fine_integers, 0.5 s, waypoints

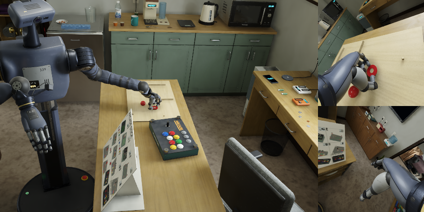R 500 -34 352, 0 0 -100, 97 26 0, 96, tips 15 -12 123, 21 106 124, 4 106 125, -13 107 122, -28 104 102. L -17 686 13, 0 0 -100, 38 -92 0, 19, tips 17 -23 106, 17 -70 108, 6 -44 67, -10 -40 60, -21 -39 54. Base. Camera 1470 -32 1130, -74 38 -55, 41 91 7
49963,-3435,35221,19096,24913,43,9600,1495,-1206,12306,2111,10565,12424,395,10632,12532,-1254,10668,12163,-2814,10436,10223,-1660,68619,1274,30793,6114,-51,1923,1703,-2254,10630,1685,-7002,10793,646,-4351,6691,-957,-3962,5955,-2081,-3933,5358,0,0,0

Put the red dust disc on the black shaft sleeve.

49970,-3398,35224,19096,24912,42,9600,1492,-1200,12307,2112,10562,12425,393,10631,12533,-1256,10666,12164,-2815,10434,10224,5183,68079,6668,31178,3955,2,432,1666,-2358,10527,1788,-6498,10582,646,-4400,6419,-1001,-4149,5750,-2101,-4074,5209,-3,2,2
